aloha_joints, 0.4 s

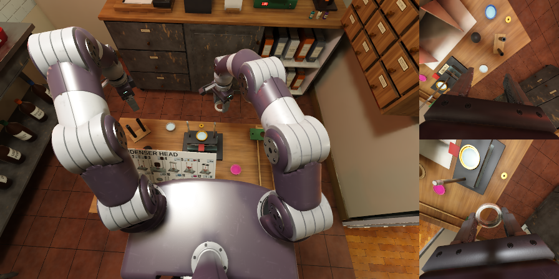R joints -19 45 30 56 0 49 72, 537 -21 247, 0 0 -100, 79 61 0, 55. L joints 22 32 22 80 0 46 -75, 483 359 311, 0 0 -100, 79 61 0, 67. Torso joints 838. Base. Head 3 63. Camera 8 5 934, 45 2 -89, 5 -100 0
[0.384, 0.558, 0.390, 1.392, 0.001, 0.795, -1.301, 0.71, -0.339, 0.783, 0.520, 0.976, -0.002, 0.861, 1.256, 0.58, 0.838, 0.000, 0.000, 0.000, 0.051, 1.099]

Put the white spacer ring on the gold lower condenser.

[0.383, 0.559, 0.390, 1.392, 0.002, 0.795, -1.300, 0.71, -0.478, 0.613, 0.549, 1.100, 0.005, 0.877, 1.390, 0.48, 0.838, 0.000, 0.000, 0.000, 0.050, 1.097]
